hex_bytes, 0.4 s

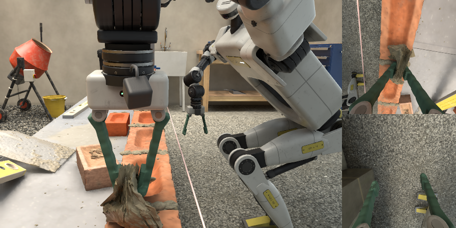R 153 482 1655, 0 100 0, 97 0 24, 124. L -54 189 375, -1 100 7, -100 0 -7, 10. Camera 878, 0 22 98, 100 -1 0

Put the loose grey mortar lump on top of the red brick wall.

80080080080080080000080280480B7FF7F87FE9A5
